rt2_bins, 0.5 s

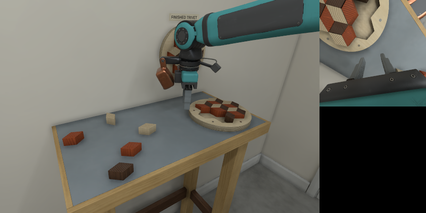R 489 185 69, 0 -1 -100, -94 34 0, 45. Camera -51 461 342, 85 -28 -44, -30 -95 2

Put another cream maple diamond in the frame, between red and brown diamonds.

0 105 209 125 128 129 111 151
